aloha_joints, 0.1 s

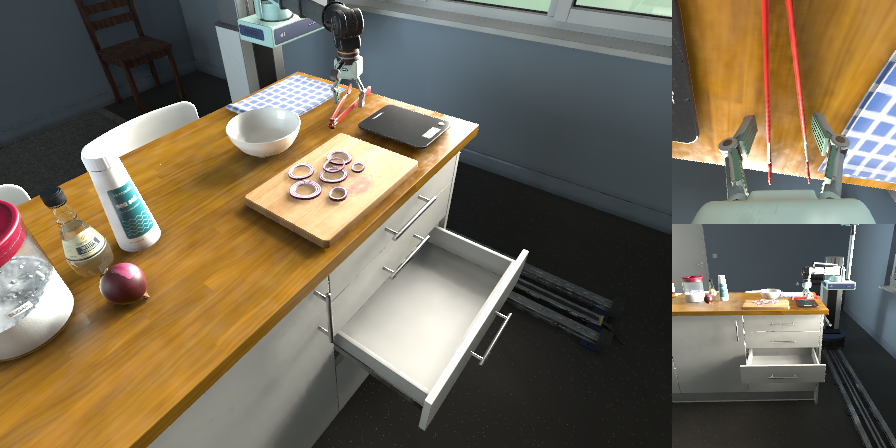R joints 30 95 236 236 0 -95 43, 856 -463 924, 0 0 -100, -95 -30 0, 70. Torso joints 588. Base. Camera 1620 -1399 1493, -50 55 -67, 76 64 -4
[0.521, 1.650, 0.236, 0.236, -0.001, -1.652, 0.745, 0.73, 0.588, 0.000, 0.000, 0.000]

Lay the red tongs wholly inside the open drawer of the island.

[0.521, 1.650, 0.236, 0.236, -0.001, -1.652, 0.745, 0.31, 0.588, 0.000, 0.000, 0.000]
